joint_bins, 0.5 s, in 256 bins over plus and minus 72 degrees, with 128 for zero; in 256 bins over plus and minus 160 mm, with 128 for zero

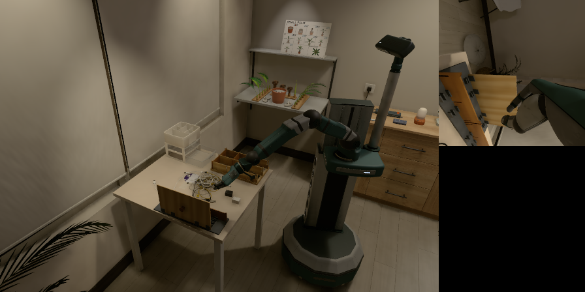R joints 59 52 71 -5 -55, 458 -690 200, -14 -71 -69, 95 -30 11, 2, tips 15 34 124, 16 60 125, 6 43 74. Torso joints 583. Base. Camera 1645 -450 1151, -85 -16 -51, -19 98 0

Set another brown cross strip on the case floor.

128 134 125 124 127 7 128 128 128 128 128 128 128 128 128 128 128 128 128
